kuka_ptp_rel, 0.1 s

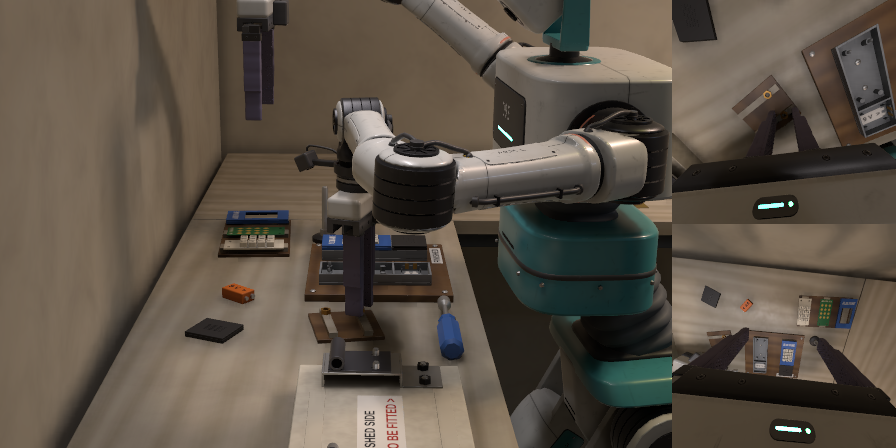R joints 131 23 -110 69 -54 101 -130, 500 -160 268, 0 0 -100, -13 -99 0, 128. L joints 90 30 -87 117 -88 93 63, 363 82 28, 0 0 -100, -41 -91 0, 30. Torso joints 303. Base. Camera 471 1493 560, -5 -96 -28, -100 5 0

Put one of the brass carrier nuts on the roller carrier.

L: GRIP(0.0)
